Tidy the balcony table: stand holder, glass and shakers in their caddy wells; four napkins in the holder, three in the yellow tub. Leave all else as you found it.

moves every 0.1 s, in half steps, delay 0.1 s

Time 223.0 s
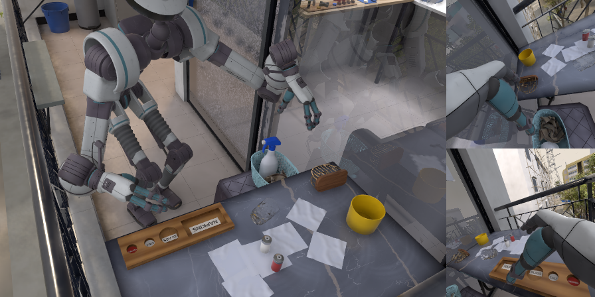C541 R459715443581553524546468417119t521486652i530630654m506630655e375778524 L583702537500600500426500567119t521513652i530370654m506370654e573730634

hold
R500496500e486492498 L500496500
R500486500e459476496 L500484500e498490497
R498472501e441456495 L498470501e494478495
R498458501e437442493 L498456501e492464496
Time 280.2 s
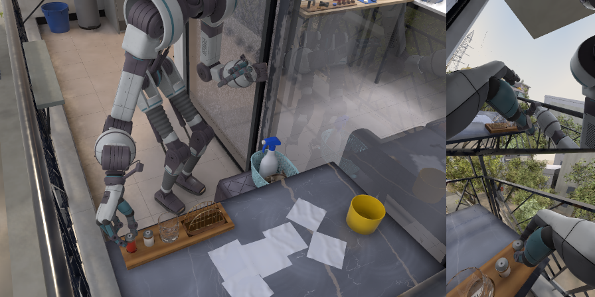C541 R439742421544585471445500416013t521534653i523579655m509556579e401745559 L516690583420516442472575560119t521514652i530370654m506370654e496751712

R497516501497500497500
R498518499499500497500
R500516500t503516496m500500499
R500512500
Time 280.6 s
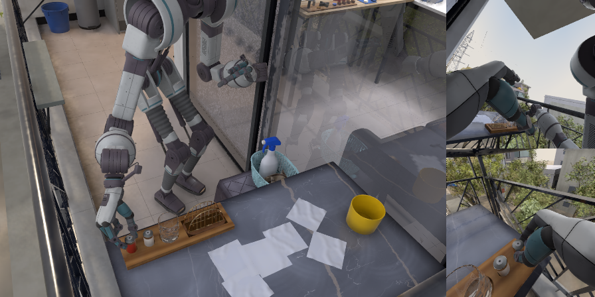C541 R438746421546584470445499416013t521534653i523579655m509556579e401746563 L516690583420516442472575560119t521514652i530370654m506370654e496751712

hold
hold
R500500500
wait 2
Rt501508498i501492498
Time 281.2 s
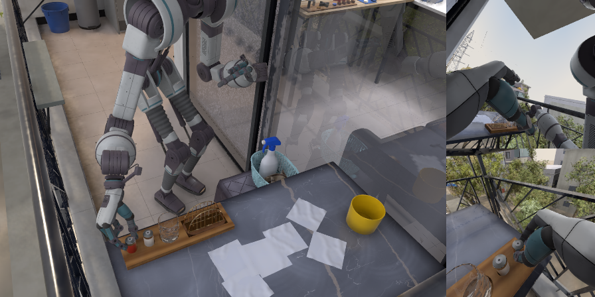C541 R438747421546584470445499416013t522534653i523579655m509556578e402747563 L516690583420516442472575560119t521514652i530370654m506370654e496751712

R500498500t499500500i500499500
Rt500499500i500501500
R499494502
R497484503t501500500i500501500
R494468504t501499500
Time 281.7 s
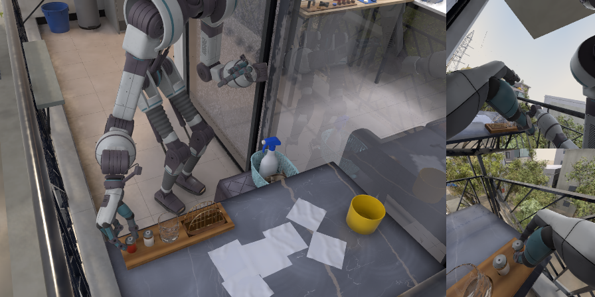C541 R438746421546584470445499416016t521532653i523581655m509556578e402747563 L516690583420516442472575560119t521514652i530370654m506370654e496751712

R490438505497494503500t500495500i499505500m500500501
R492412506495486509500t500492500i499509500m500499506
R506388506491478516500t500492500i499510500m500498509e443464456
R532384506487472519500t500495500m500498509e442458445
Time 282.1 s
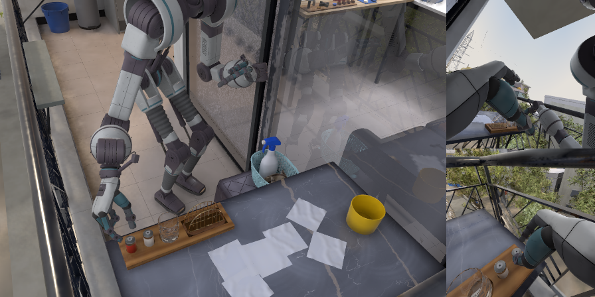C541 R437732422544585470450495413025t522526653i522588655m509555582e398744560 L516690583420516442472575560119t521514652i530370654m506370654e496751712

R575410504484466522500m500500507e461464445
R612450499484464522500m500501505e489474446
R636486497487466521500e510482451
R641504494487470519500m500500502e522488454
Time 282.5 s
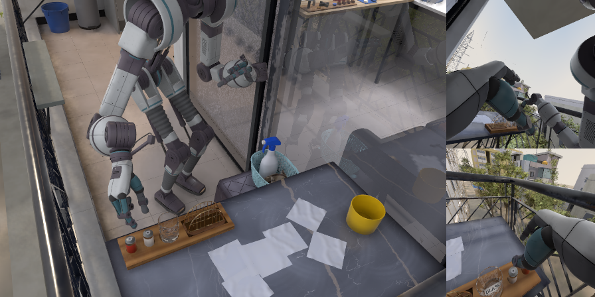C541 R453717423537588470473480406030t521523653i522593655m509554591e390737549 L516690583420516442472575560119t521514652i530370654m506370654e496751712

R641516494488472517500e532492456
R640520496489474515500e536494455
R640522496489474515500
R640522496489474515500
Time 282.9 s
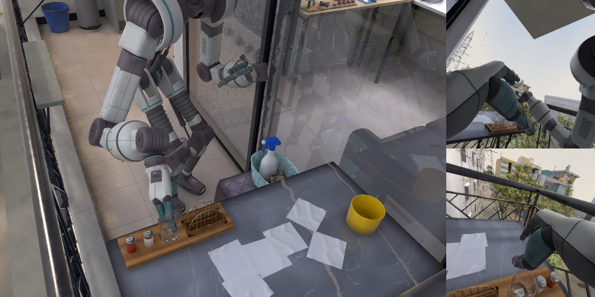C541 R480720422532590470494470405030t521523653i522593655m509554592e395735540 L516690583420516442472575560119t521514652i530370654m506370654e496751712

R641524494489474515500
R641526494491474516500
R641534494497474516500
R637540493501474517500
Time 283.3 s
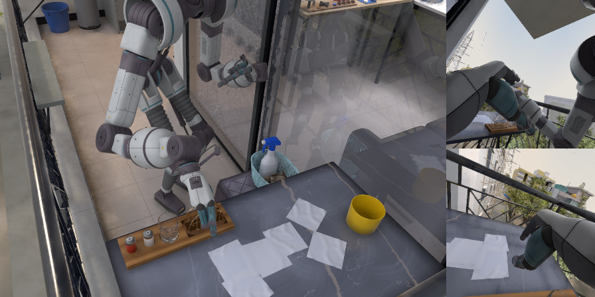C541 R508725421526591469514464408030t521523653i522593655m509554592e406733529 L516690583420516442472575560119t521514652i530370654m506370654e496751712

R633548492506474519500
R630558491515476520500
R621570490525480521500
R609580490533484522500
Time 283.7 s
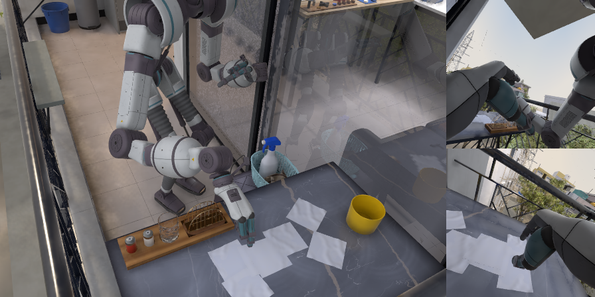C541 R533735419517596479534474410030t521523653i522593655m509554592e423729518 L516690583420516442472575560119t521514652i530370654m506370654e496751712

R582578489534490520500
R555570493531494515500
R527552496518498508500
R511536499
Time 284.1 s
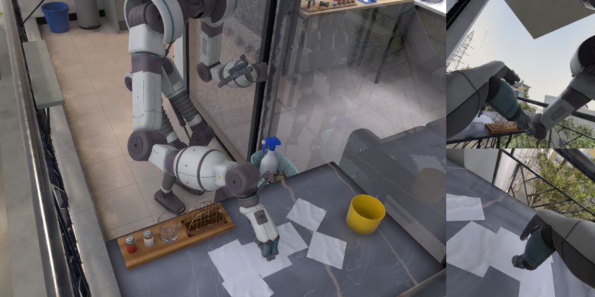C541 R547750419505600501542499409030t521523653i522593655m509554592e443723510 L517690583420516442472575560119t521514652i530370654m506370654e496751712

R500518500
hold
hold
hold
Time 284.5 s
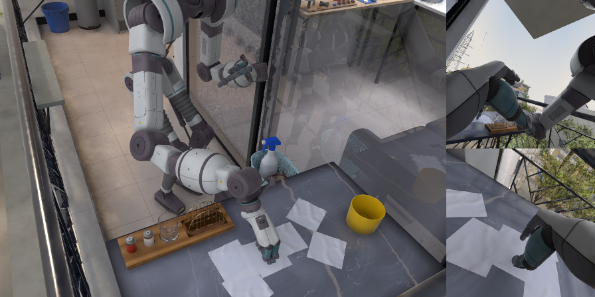C541 R548753419505600502542500409030t521523653i522593655m509554592e445723510 L516690583420516442472575560119t521514652i530370654m506370654e496751712

hold
Re515510511
Re534522526
R502500501e547528537
Re550526540
Re552524541
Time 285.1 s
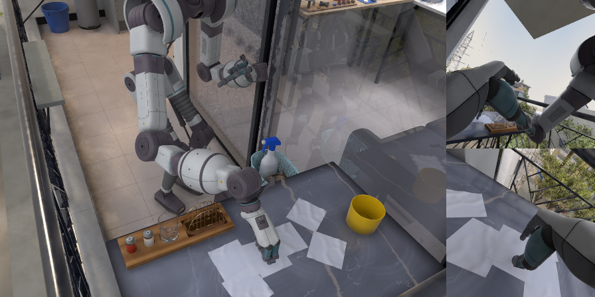C541 R548753419505600502542500409030t521523653i522593655m509554592e450727514 L516690583420516442472575560119t521514652i530370654m506370654e496751712

Re554522539
Re548516533
hold
hold
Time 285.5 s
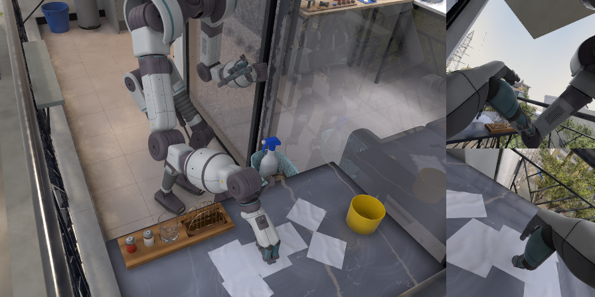C541 R548753419505600502542500409030t521523653i522593655m509554592e460731522 L516690583420516442472575560119t521514652i530370654m506370654e496751712

hold
hold
hold
hold
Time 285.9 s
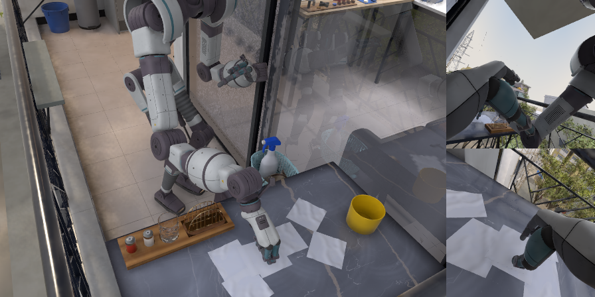C541 R548753419505600502542500409030t521523653i522593655m509554592e461731523 L516690583420516442472575560119t521514652i530370654m506370654e496751712

R500506500t500504500i500495500
R500514500t500505500i501494500
R500516500t500505500i501494500
R500510500t500504500i501494500
R500504500t500504500i501494500
